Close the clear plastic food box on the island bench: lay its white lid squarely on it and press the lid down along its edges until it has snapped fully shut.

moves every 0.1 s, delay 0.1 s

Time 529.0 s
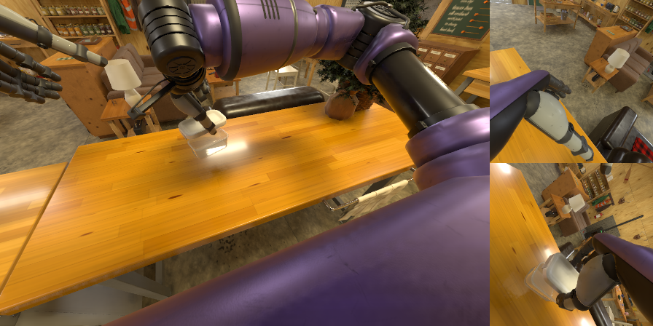C545 R463577380526591532438491578064t525518717i527637719m512579610r483575598l461573589e583512365 L379535377530568567595470488168t526519716i537318718m507317719r478316713l451319680e313517239

R502528495e502525506
R500519497
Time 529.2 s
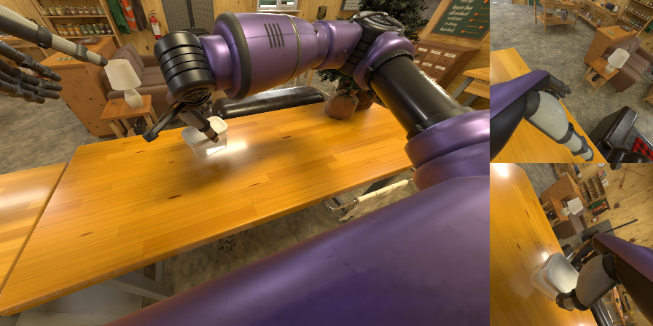C545 R464586380523590537436485575064t526518718i527637719m512579610r483575598l461573589e584516366 L379535377530568567595470488168t526519716i537318718m507317719r478316713l451319680e313517239

R500514497
R500511497
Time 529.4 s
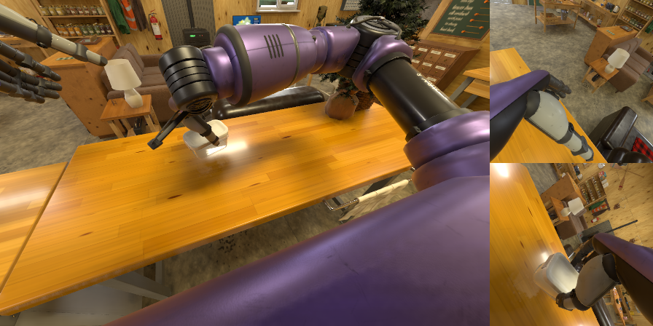C545 R465590380523590537436485575064t526518718i527637719m512579610r483575598l461573589e584518367 L379535377530568567595470488168t526519716i537318718m507317719r478316713l451319680e313517239

R499508497
R499505499
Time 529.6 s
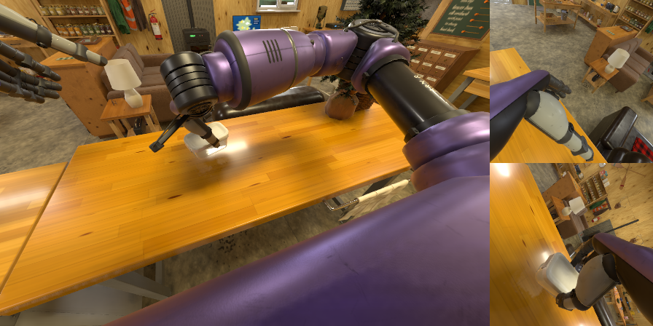C545 R465592380523590537436486576064t526518718i527637719m512579610r483575598l461573589e584519367 L379535377530568567595470488168t526519716i537318718m507317719r478316713l451319680e313517239

R500502502
R501500504
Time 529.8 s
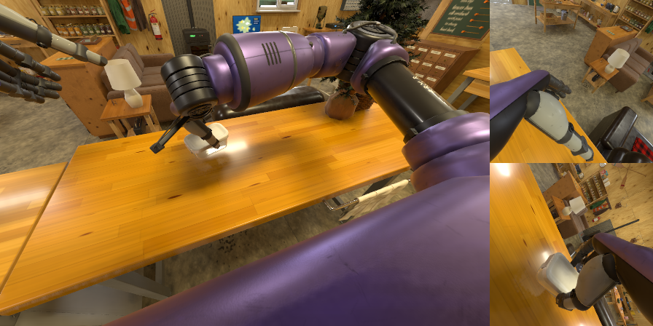C545 R465593380524590537436486576064t526518718i527637719m512579610r483575598l461573589e584520367 L379535377530568567595470488168t526519716i537318718m507317719r478316713l451319680e313517239

R501500505
R500501504499500501500
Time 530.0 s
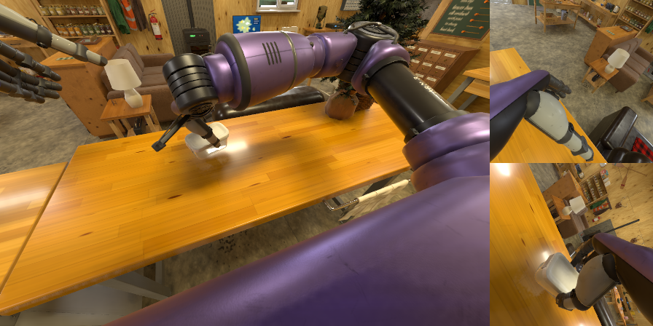C545 R465593381524590536436486576064t526518718i527637719m512579610r483575598l461573589e585521368 L379535377530568567595470488168t526519716i537318718m507317719r478316713l451319680e313517239

R500501504498500502500t500510500
R501501503497500502500
